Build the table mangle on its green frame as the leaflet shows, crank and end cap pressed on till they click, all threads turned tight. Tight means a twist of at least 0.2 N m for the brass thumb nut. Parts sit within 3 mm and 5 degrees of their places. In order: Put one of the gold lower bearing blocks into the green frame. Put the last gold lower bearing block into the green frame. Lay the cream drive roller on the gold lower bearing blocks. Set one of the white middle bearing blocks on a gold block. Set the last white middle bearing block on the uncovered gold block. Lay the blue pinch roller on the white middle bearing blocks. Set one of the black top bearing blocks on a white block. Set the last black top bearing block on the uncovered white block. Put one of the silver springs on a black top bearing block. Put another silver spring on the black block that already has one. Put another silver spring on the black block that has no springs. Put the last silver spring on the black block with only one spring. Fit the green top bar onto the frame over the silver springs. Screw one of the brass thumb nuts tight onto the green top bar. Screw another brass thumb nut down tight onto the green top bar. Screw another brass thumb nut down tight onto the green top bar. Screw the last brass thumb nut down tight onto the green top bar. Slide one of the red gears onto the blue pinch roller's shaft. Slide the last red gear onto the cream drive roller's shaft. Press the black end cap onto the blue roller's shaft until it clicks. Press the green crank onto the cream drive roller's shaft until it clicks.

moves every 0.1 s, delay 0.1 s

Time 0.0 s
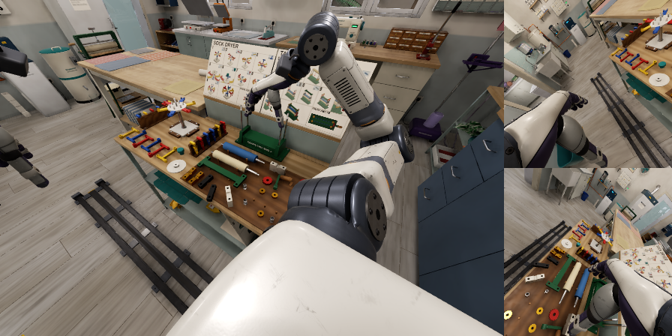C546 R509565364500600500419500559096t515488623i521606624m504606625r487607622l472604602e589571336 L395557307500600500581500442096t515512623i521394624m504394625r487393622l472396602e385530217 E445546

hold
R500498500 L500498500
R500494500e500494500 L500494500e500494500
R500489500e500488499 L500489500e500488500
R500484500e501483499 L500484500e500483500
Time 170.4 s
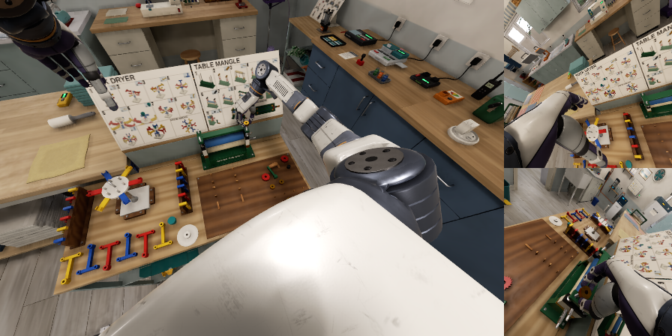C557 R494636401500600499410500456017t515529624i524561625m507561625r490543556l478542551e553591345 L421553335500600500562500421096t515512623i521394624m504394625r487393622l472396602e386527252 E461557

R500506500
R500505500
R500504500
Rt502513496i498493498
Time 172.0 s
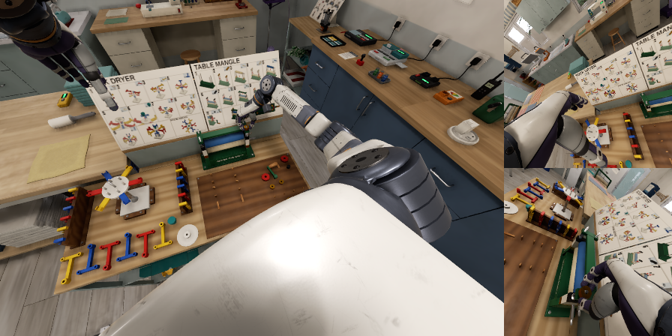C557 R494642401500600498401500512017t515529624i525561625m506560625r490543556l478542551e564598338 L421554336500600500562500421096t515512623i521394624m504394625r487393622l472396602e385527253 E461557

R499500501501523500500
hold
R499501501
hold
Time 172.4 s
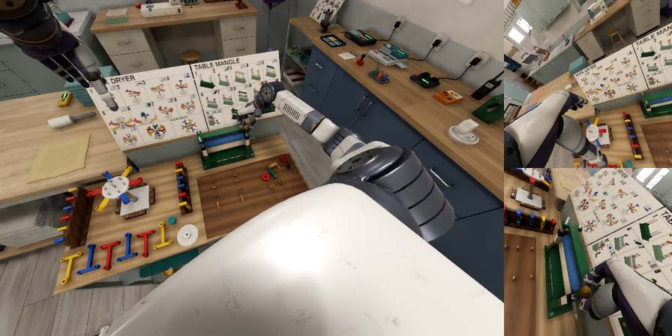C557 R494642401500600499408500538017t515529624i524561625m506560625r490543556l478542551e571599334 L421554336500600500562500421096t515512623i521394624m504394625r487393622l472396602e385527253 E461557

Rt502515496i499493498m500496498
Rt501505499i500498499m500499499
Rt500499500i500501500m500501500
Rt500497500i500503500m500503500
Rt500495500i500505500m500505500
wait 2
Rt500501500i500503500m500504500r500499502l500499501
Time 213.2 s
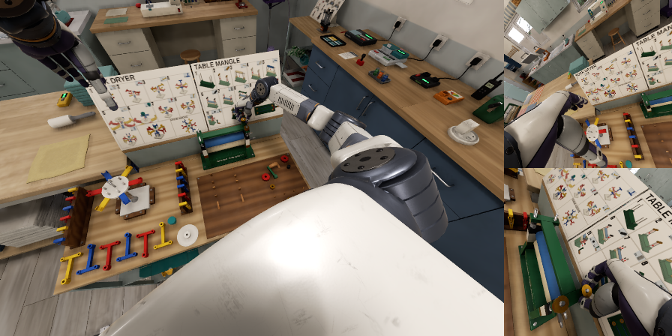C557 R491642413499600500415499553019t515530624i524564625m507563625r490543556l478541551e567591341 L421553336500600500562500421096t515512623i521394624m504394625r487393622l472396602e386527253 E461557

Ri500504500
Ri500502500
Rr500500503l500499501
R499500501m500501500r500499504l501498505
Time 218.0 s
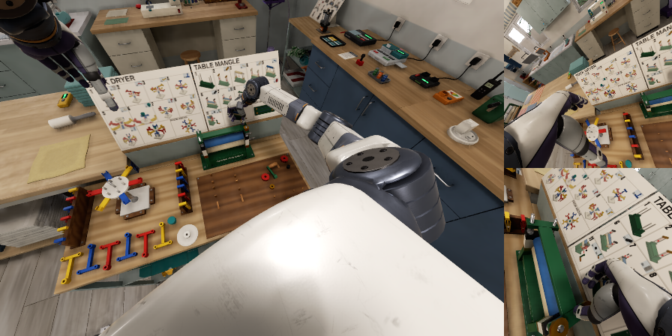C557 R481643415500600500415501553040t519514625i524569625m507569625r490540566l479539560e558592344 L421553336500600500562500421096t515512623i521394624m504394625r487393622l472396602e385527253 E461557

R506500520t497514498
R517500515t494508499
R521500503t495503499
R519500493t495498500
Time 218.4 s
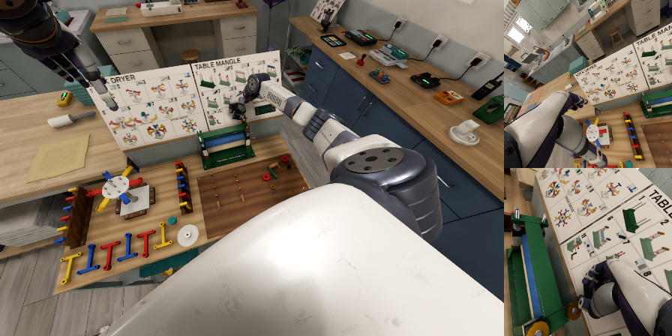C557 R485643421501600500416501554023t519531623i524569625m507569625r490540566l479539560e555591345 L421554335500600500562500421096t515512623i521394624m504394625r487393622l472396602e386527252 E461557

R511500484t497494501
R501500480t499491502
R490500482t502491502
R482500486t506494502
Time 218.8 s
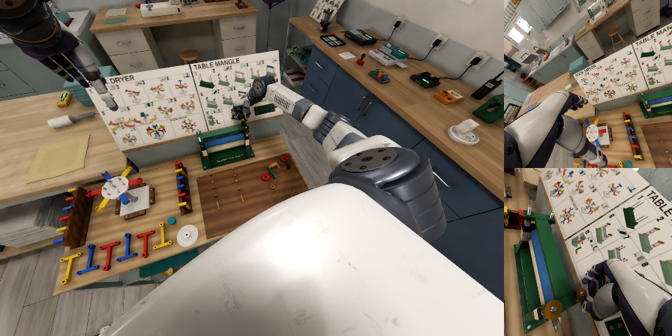C557 R488643415501600500416500554031t508523624i524569625m507569625r490540566l479539560e562592342 L421554335500600500562500421096t515512623i521394624m504394625r487393622l472396602e385527252 E461557

R477500495t508499501
R477500505t510505500
R483500515t507512499
R493500521t502516499
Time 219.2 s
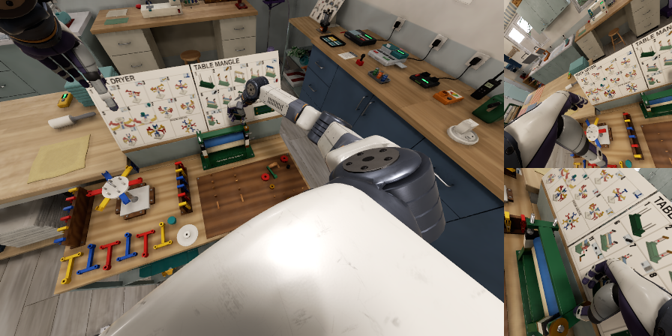C557 R481643416501600499415501553039t521515625i524569625m507569625r490540566l479539560e556593344 L421553336500600500562500421096t515512623i521394624m504394625r487393622l472396602e385527253 E461557

R506500521t497515498
R516501515t494508499
R520500503t495503499
R519500492t495498500
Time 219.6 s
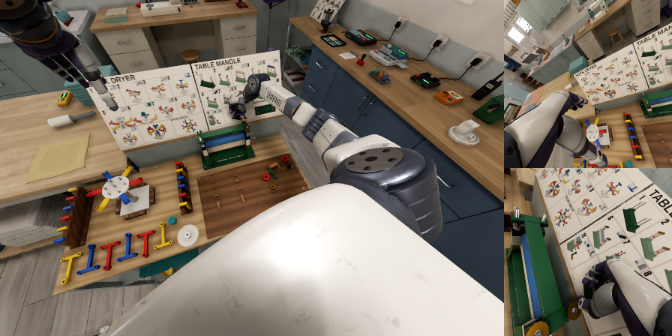C557 R485643421501600500416501554023t518531623i524569625m507569625r490540566l479539560e554591344 L421554335500600500562500421096t515512623i521394624m504394625r487393622l472396602e386527252 E461557

R511500484t497495501
R502500480t499491502
R490500482t502491502
R482500486t506493502
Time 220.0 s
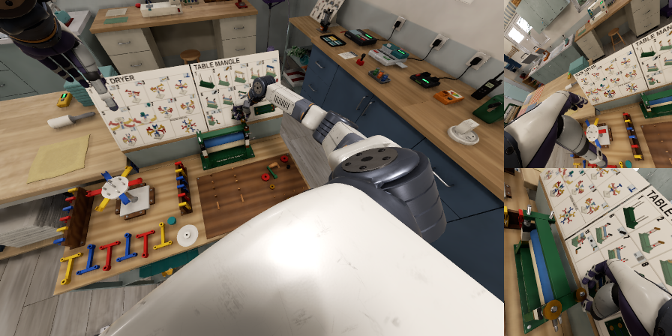C557 R489643416501600501416500554026t508528623i524569625m507569625r490540566l479539560e562592342 L421554335500600500562500421096t515512623i521394624m504394625r487393622l472396602e385527252 E461557

R477500492499495501500t511496501
R476500495499490501500t516501501
R480500490499488501500t520507501
R487500483500489500500t524515501
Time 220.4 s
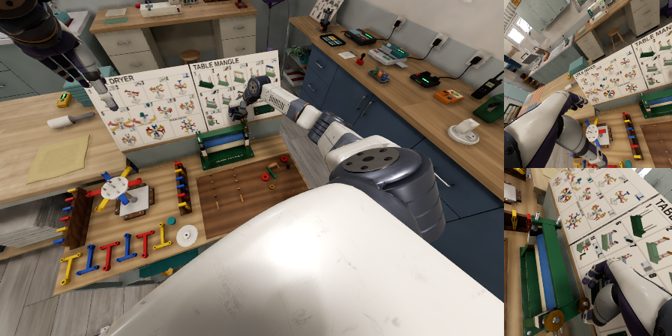C557 R483643415501600500411500546044t500510623i524569625m507569625r490540566l479539560e557592343 L421553335500600500562500421096t515512623i521394624m504394625r487393622l472396602e385527252 E461557

R499500481500489501500t527520500
R509500484499488501500t529524499
R518501498499489500500t513520496
R516501509499489500500t500507499
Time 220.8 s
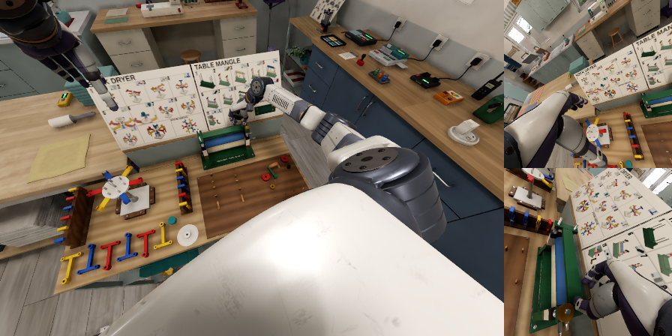C557 R487643410501600500404501529025t527529623i524569625m507569625r490540566l479539560e562593343 L421554336500600500562500421096t515512623i521394624m504394625r487393622l472396602e386527253 E461557

R510501511500488501500t490496501
R504501508500488501500t487492502
R501500503500493500500t492492502
Rt492494501
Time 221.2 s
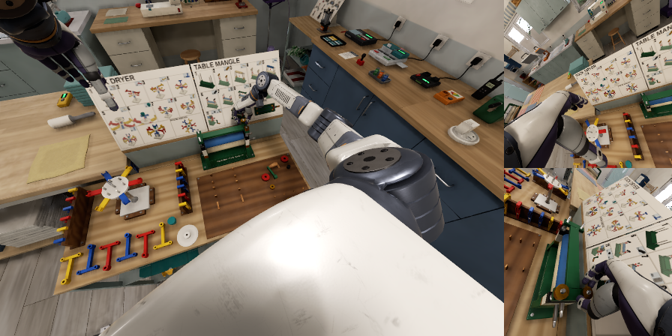C557 R490643413500600500401500514026t519528624i524569625m507569625r490540566l479539560e558591344 L421554335500600500561500421096t515512623i521394624m504394625r487393622l472396602e385527252 E461557

Rt497498500
hold
R500500501t500507500i500495500m500494500
Rt500511500i500489500m500488500
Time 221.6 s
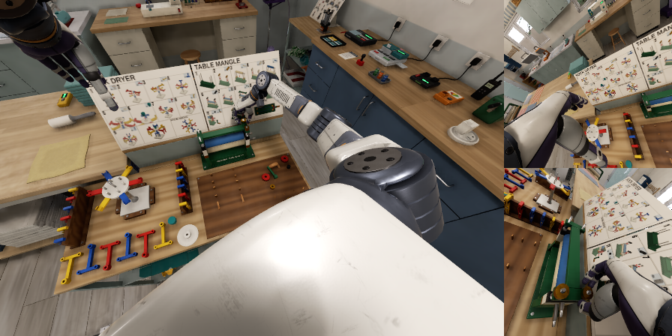C557 R490643413500600500401500513028t515526624i524568625m507568625r490540566l479539560e557591344 L421554336500600500562500421096t515512623i521394624m504394625r487393622l472396602e386527252 E461557

Rt500504500i500496500m500497500
Rt501507498i499499499m499499498r500500499l500501499
Rt502519493i498496497m499494495r500500497l500500498
Rt504529488i498489496m499488494l501500497
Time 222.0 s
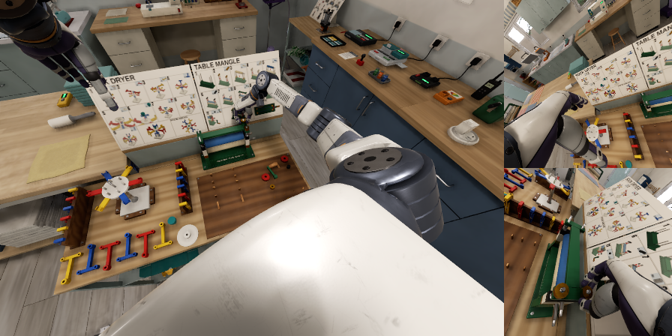C557 R490643413500600500401500513020t515529624i524563625m506564625r490540565l479539559e557591344 L421554336500600500562500421096t515512623i521394624m504394625r487393622l472396602e386527253 E461557

R499500500500501500500t503528488i498489496m500487494r500500497l501500497
R499500500500506500500t503529488i498488496m500485494r500500497
R498500501500512500500m499484494r500500497l500500497e511499498
R498500501500515500500t502528489r500500497
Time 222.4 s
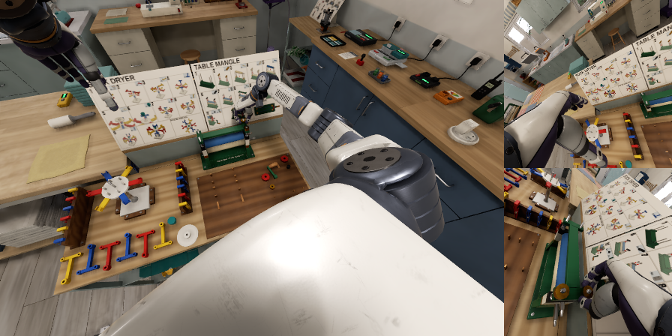C557 R490643413500600500402500519017t516531624i523562624m507565625r490540561l479539556e558591344 L421554335500600500562500421096t515512623i521394624m504394625r487393622l472396602e385527252 E461557

R499500501500516500500i499490497r500500497l500500498
R499500502500517500500r500501497l500501498
R499500503500517500500
R499500503500516500500
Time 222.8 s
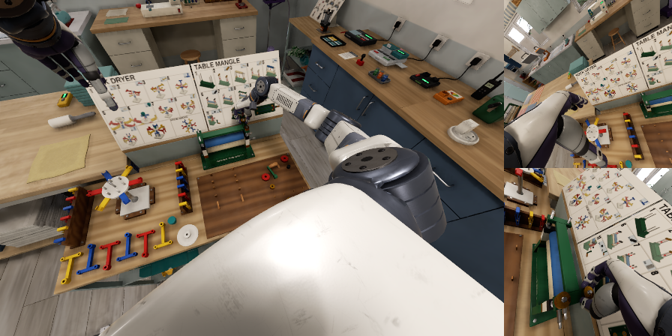C557 R490643413500600500409500541016t512531624i523559624m505565626r491541558l479540553e564591343 L421553336500600500562500421096t515512623i521394624m504394625r487393622l472396602e385527253 E461557

R499500503501517500500t507529488i498493497m500483492r499501499l500501499
R499500502501517500500
R499499502500517500500
R499499503500517500500t511529488r500501499l500501499
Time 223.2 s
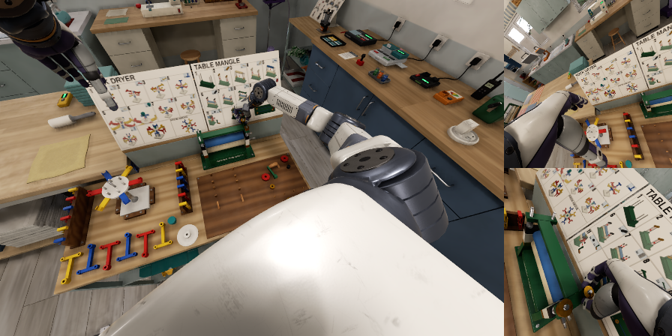C557 R490643413500600500422500563015t508531623i523559623m506565625r490542557l478541552e567592341 L421553336500600500562500421096t515512623i521394624m504394625r487393622l472396602e386527253 E461557

R499499503500516500500
R500499503501510500500t515529488r500501499
hold
R500499503500502500500t518529488
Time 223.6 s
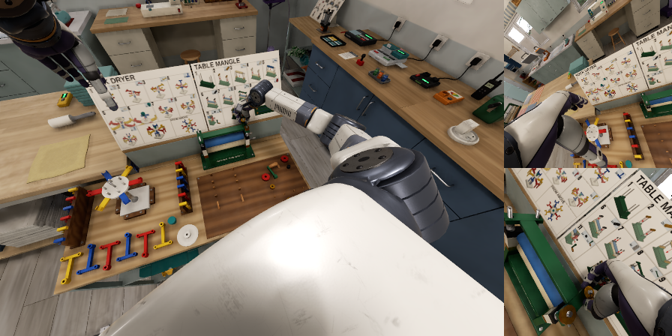C557 R490643413500600500431500573014t505532623i523558623m506564625r490542556l478542551e567593340 L421553336500600500562500421096t515512623i521394624m504394625r487393622l472396602e386527253 E461557

hold
Rt519529488r500501500
Rt515523492i499495498m499488494
Rt506508499i499498500m500496499r499500500
Rt500499500i500501500m500501500r500499500
Rt500497500i500503500m501504500
Rt500495500i500505500m500505500
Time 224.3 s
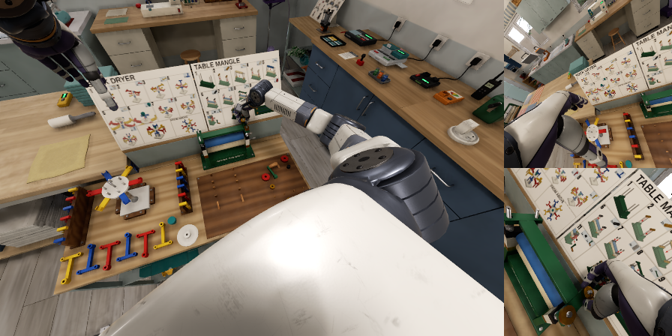C557 R489643413501600500432500573016t506530623i524559624m506564625r490543556l478542551e567593341 L421553336500600500562500421096t515512623i521394624m504394625r487393622l472396602e386527253 E461557

Rt505494500i500509501m500506500r500499504l501498502
Rt508495501i500510502m500502501l501497503
Rt507498501i500505501r500499507l500499504
R500500499500497500500t506501501i500501501m500499500r500499505l500499503
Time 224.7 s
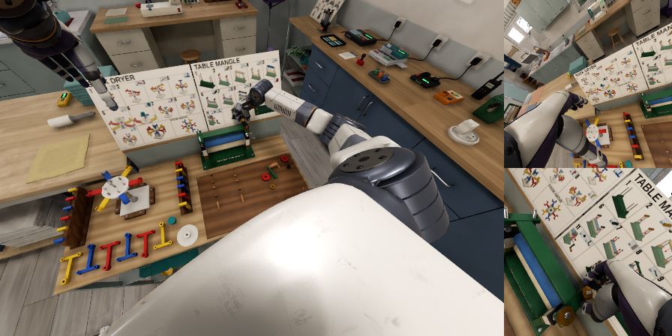C557 R490643413500600500432500574030t509524623i524568624m506570625r490541559l479540553e567592340 L421553335500600500562500421096t515512623i521394624m504394625r487393622l472396602e386527252 E461557

R500500499500483500500t506502501r500499504l500500502e501491505
R500500499499468500500t506502500r500500502l500500502
R501500500499460500500t506502500r500500502
R501501500500458500500t501501500r500500502l500500502
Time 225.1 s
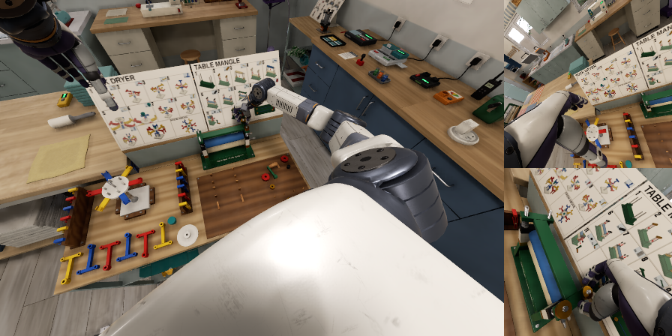C557 R490643413501600500417501556030t515524625i524569625m506569625r490540564l478539556e566590342 L421553336500600500562500421096t515512623i521394624m504394625r487393622l472396602e386527253 E461557

R500500500500465501500t499500500
R499499500500482501500t498500500l501500502
hold
hold
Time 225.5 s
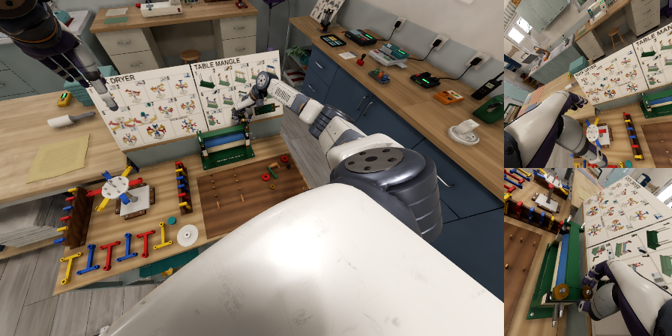C557 R490643413500600500401500513029t516525624i524569625m506569625r490540566l479539558e558589345 L421554335500600500562500421096t515512623i521394624m504394625r487393622l472396602e386527252 E461557

Rl500500501
hold
Rt500506500i500494500m500494500
Rt500503500i500497500m500498500
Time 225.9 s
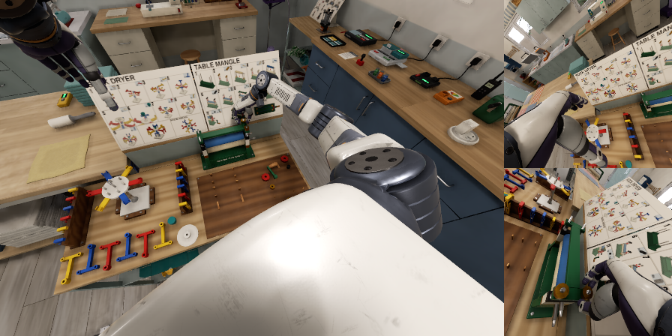C557 R490643413500600500401500513029t515525624i524568625m506569625r490540566l479539559e558589345 L421554336500600500562500421096t515512623i521394624m504394625r487393622l472396602e386527253 E461557

Rt500512497i499494498m500495498r500500498l500500499
Rt501521493i499492497m500492496r500500497l501500497
Rt502528489i498489496m500489495
Rm500489496r500500497
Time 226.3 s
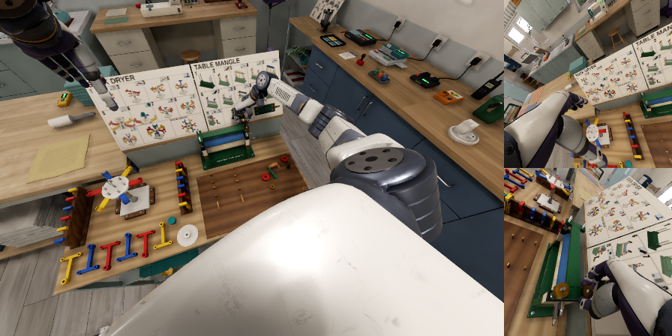C557 R490643413500600500401500513019t516530624i523563624m506565624r490540564l479539558e558589345 L421554336500600500562500421096t515512623i521394624m504394625r487393622l472396602e385527253 E461557

R499499500500501500500i499489496m500488495r500500497l501500498
R498499500500507500500i499489497l500500498
R498499500500512500500m499487495r500500497l500500498
R498499500500515500500i498490497r500500497l500500498
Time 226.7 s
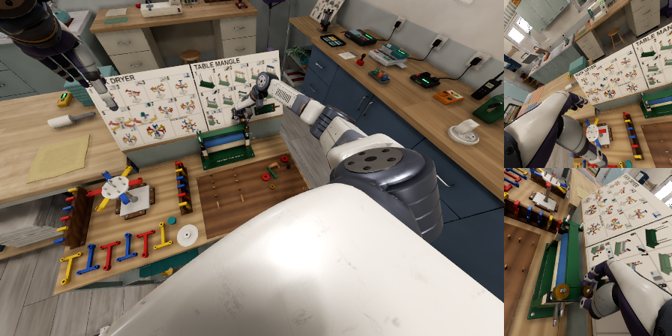C557 R490643413500600500402500519017t516531624i524561624m507565624r490540561l479539555e559589345 L421554335500600500562500421096t515512623i521394624m504394625r487393622l472396602e385527252 E461557

R499499501500516500500
R499500502500517500500t504526490i499492497r500501498l500501498
R499500503501517500500
R499500503501517500500
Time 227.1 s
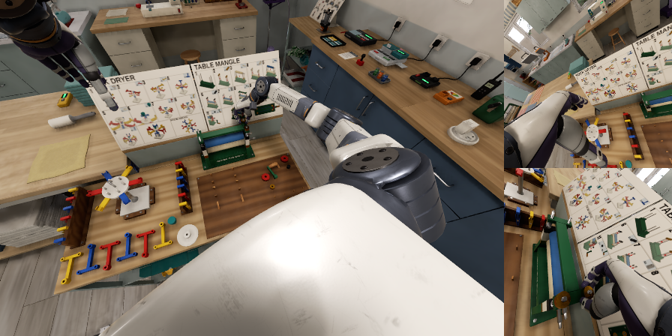C557 R490644413500600500410500543017t512531623i524560624m506566625r490540558l479540553e565590343 L421553336500600500562500421096t515512623i521394624m504394625r487393622l472396602e385527253 E461557

R499499503500517500500t507526490m499485493r499501499l500501499
R499499503500516500500
R499499503501516500500t510525491l500501499
R500499504501517500500t512526490m500487494r500501499l500501499
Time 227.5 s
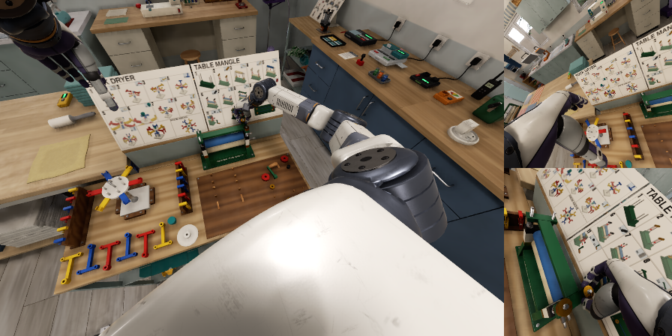C557 R490644413500600500420500560015t509531623i524559624m506564624r490541557l478541552e567590342 L421553336500600500562500421096t515512623i521394624m504394625r487393622l472396602e385527253 E461557

R500499504500516500500
R500499503500511500500t514526490m500489495r500501499
Rt516526490r500501499
hold
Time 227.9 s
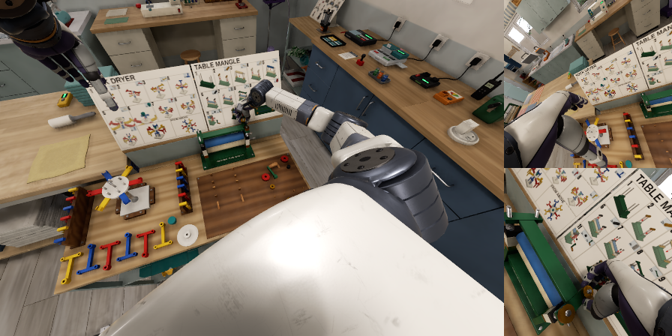C557 R490644413500600500431500573015t507532623i525559624m506563624r490542556l478542551e568591341 L421554336500600500562500421096t515512623i521394624m504394625r487393622l472396602e386527253 E461557

Rt518526489i497492497
R500499503500503500500
R500499503500509500500t520527489
R501499503501515501500
R501499503501519501500
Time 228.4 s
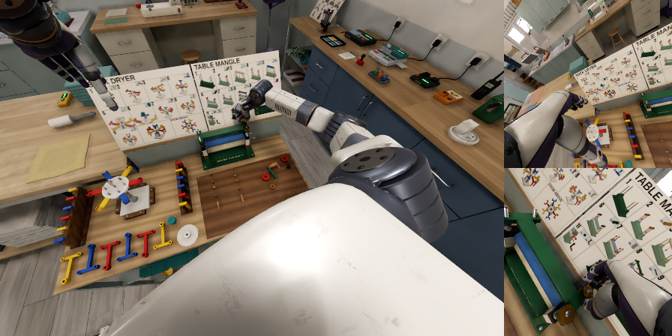C557 R490644413501600500434501575014t507532623i525560624m506563624r490543556l478542551e568591341 L421553336500600500562500421096t515512623i521394624m504394625r487393622l472396602e386527253 E461557

R501499503500519500500
R498499500499513501500t520529488i496484495m500490497e497501501
R496499499500506501500i496481494m500495500
hold
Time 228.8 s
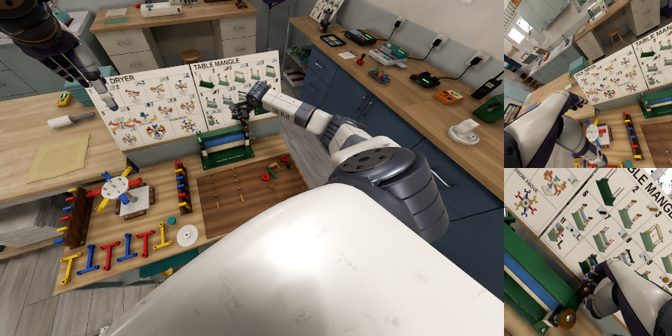C557 R491643414500600500452500588011t510533623i524564625m506555621r490543556l478542551e567592340 L421553335500600500562500421096t515512623i521394624m504394625r487393622l472396602e385527252 E461557

Rt519529487i497479492
Rt514523492i498484495m500498499
Rt505508499i499495499m500499500
Rt500499500i499502500m500501500
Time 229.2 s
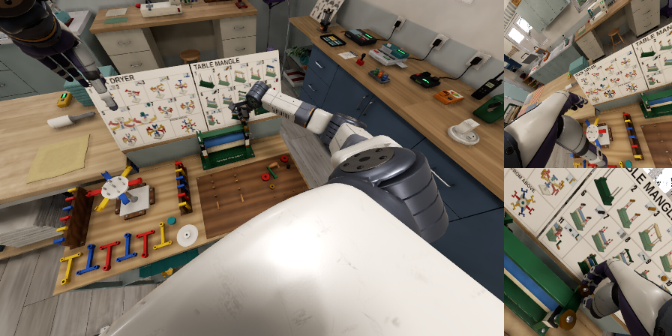C557 R491643414501600501453500588011t510533623i525563625m506554622r490543556l478542551e567592341 L421553335500600500562500421096t515512623i521394624m504394625r487393622l472396602e385527252 E461557

Rt500497500i499504500m500504500
Rt501495499i499506500m500506500
Rt504493500i500507500m501512502r500500503l501498503
Rt507493501i500502500m501514503r500499503l500499503
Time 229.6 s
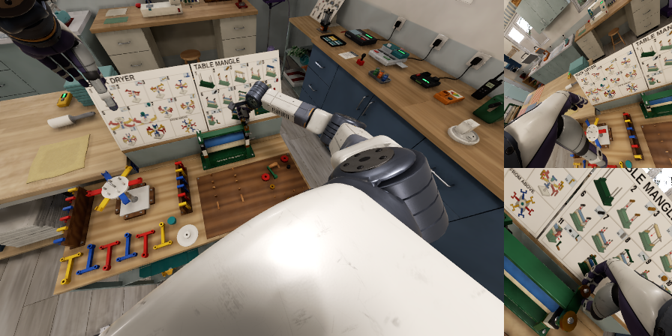C557 R491643414500600500454500589022t508528623i523569626m506560622r490543556l478542551e567592340 L421553335500600500562500421096t515512623i521394624m504394625r487393622l472396602e385527252 E461557

Rt509494501m501512503r500498507l500499504
R498500498500497500500t511496502m500504502r500499503l500499502
R496500497499482500500t512497501l501497504
R495500496499466500500t512499501m500498500r500500502l501498503
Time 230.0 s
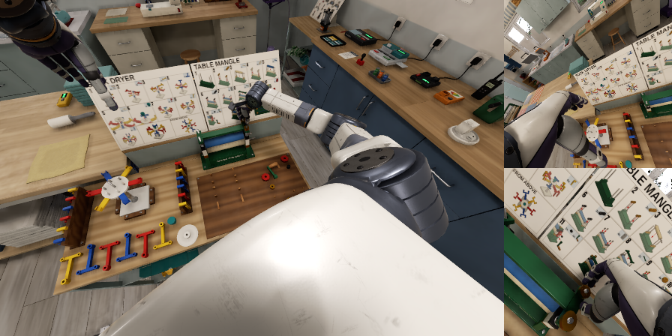C557 R490643414501600500450500587032t510522624i524569626m506571625r490541561l478540555e567592341 L421553335500600500562500421096t515512623i521394624m504394625r487393622l472396602e385527252 E461557

R496500496500460500500t512501501l501499503
R498500497500460501500t510502500
R499500499499460501500t508503500r500500502l500500501
R500500500499459500500t504503499r500500502l500501501
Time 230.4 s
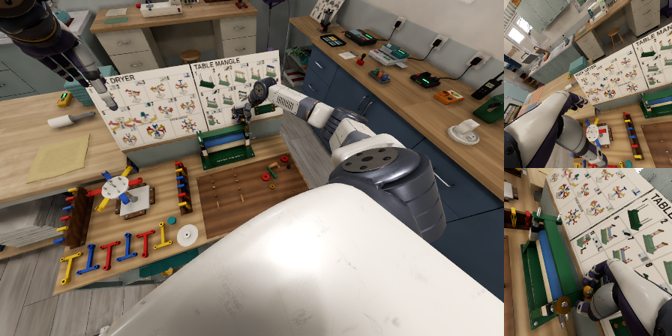C557 R490643413501600500411500545032t520522625i524569626m507569625r490541563l479538558e567588343 L421553336500600500562500421096t515512623i521394624m504394625r487393622l472396602e385527253 E461557

R500500500500470501500t500503500
Rt496502500r500500502
R501500500500497500500t493501500
Rt493501500
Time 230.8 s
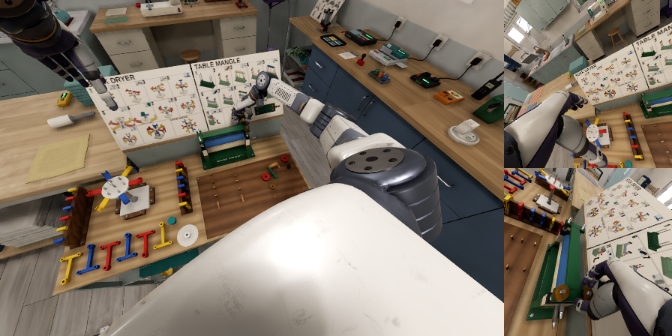C557 R490643412500600500401500513029t521525625i524569626m507569625r490541566l479539559e559588345 L421553335500600500562500421096t515512623i521394624m504394625r487393622l472396602e386527252 E461557

Rt495500500
Rt498502500i500497500m500498500
R500500501t500509500i500491500m500491500
Rt501509498i500495499m500496499r500500499
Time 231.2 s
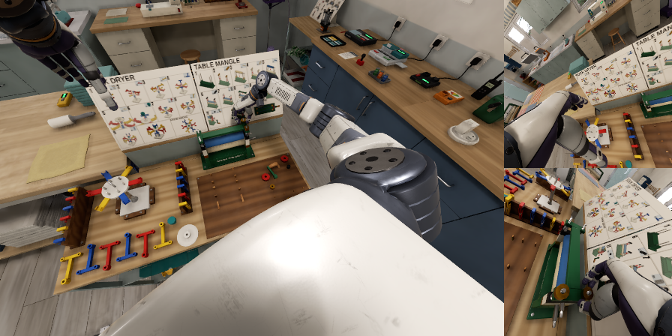C557 R490643412500600500401500513025t515527625i524566626m507567625r490541566l479539559e559588346 L421553335500600500562500421096t515512623i521394624m504394625r487393622l472396602e386527252 E461557

Rt502518494i499492497m499493497r500500497l500500497
Rt502527490i498491496m499491495
R499500500500505500500t502526490i498490496m499490495r500500497l501500497
R498499501501511500500t501525491i498489497m500487495r500500497l501501498e511498498
